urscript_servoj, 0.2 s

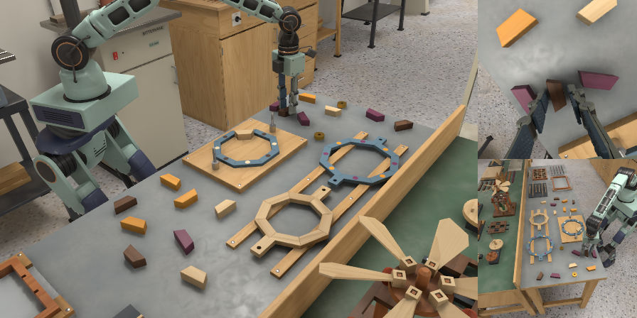R joints -25 56 1 61 -2 63 -30, 613 274 35, 0 -1 -100, 83 -55 1, 38. Torso joints 358. Base. Camera 973 -901 662, -35 75 -56, 92 39 -5
servoj([-0.4328, 0.9793, 0.0206, 1.0671, -0.0293, 1.0963, -0.5254])
rq_move(185)
set_torso([0.358])
set_base([0.000, 0.000, 0.0000])

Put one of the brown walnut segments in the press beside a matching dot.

servoj([-0.4304, 0.9769, 0.0226, 1.0697, -0.0310, 1.0966, -0.5346])
rq_move(233)
